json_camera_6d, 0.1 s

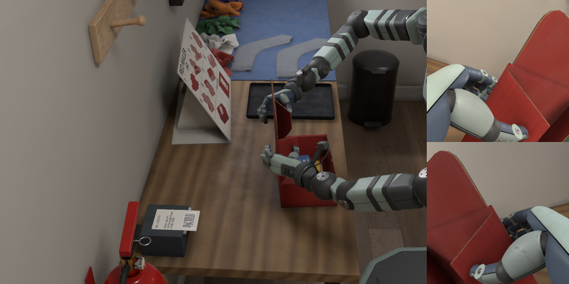R 183 -77 1729, -2 68 -73, -100 3 5, 51, tips 13 8 105, 18 70 105, 3 72 105, -10 71 102. L 180 18 1593, 4 -45 89, 100 -2 -6, 55, tips 13 -4 105, 17 -72 106, 3 -71 106, -10 -72 102. Base. Camera 1105, -5 -82 -57
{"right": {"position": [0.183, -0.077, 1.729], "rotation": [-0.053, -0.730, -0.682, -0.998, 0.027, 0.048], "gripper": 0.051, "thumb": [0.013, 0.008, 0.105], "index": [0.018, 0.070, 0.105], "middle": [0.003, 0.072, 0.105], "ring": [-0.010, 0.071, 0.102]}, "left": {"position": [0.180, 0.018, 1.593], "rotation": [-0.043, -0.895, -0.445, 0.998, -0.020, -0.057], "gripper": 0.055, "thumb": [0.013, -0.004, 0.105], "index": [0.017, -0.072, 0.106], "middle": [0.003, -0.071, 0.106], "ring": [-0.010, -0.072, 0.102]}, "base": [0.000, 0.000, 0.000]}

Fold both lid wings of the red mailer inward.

{"right": {"position": [0.180, -0.073, 1.723], "rotation": [-0.056, -0.732, -0.679, -0.998, 0.027, 0.052], "gripper": 0.044, "thumb": [0.013, 0.013, 0.105], "index": [0.018, 0.066, 0.105], "middle": [0.003, 0.069, 0.105], "ring": [-0.010, 0.065, 0.102]}, "left": {"position": [0.178, 0.014, 1.600], "rotation": [-0.045, -0.894, -0.447, 0.998, -0.022, -0.057], "gripper": 0.054, "thumb": [0.013, -0.002, 0.105], "index": [0.017, -0.069, 0.106], "middle": [0.003, -0.066, 0.106], "ring": [-0.010, -0.067, 0.102]}, "base": [0.000, 0.000, 0.000]}
